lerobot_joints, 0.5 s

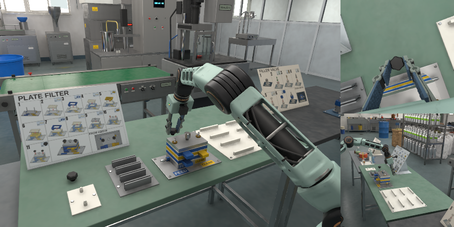R joints -22 52 -50 67 45 58 163, 735 -53 96, 34 -5 -94, -17 -99 -1, 35. Torso joints 301. Base. Camera -54 510 577, 76 -52 -39, -56 -83 2
{"j1.pos": -21.6, "j2.pos": 52.2, "j3.pos": -49.7, "j4.pos": 67.0, "j5.pos": 44.6, "j6.pos": 57.7, "j7.pos": 162.8, "grip.pos": 25, "t1.pos": 300.5, "forward.pos": 0.0, "left.pos": 0.0, "turn_left.pos": 0.0}

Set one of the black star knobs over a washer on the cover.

{"j1.pos": -29.4, "j2.pos": 35.7, "j3.pos": -57.3, "j4.pos": 86.0, "j5.pos": 39.1, "j6.pos": 57.3, "j7.pos": 155.0, "grip.pos": 0, "t1.pos": 300.7, "forward.pos": -0.1, "left.pos": -0.1, "turn_left.pos": 0.0}
